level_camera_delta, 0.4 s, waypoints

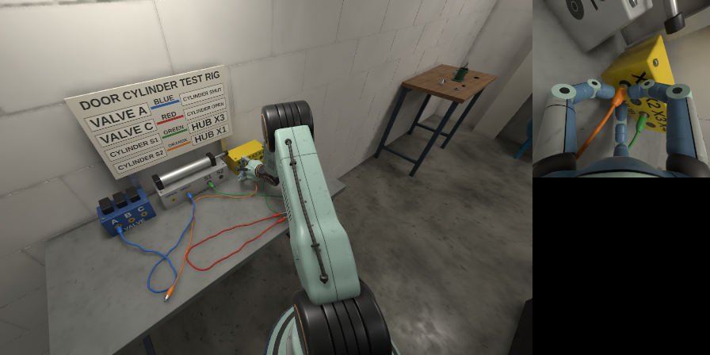R -106 660 774, -55 49 68, 52 -43 74, 21, tips 0 -19 133, 16 9 132, -16 9 132. Base. Camera 704, 0 68 73, 100 0 0

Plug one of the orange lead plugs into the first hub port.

R513505486514501511501t500500500i500500500m499501500 B500500500
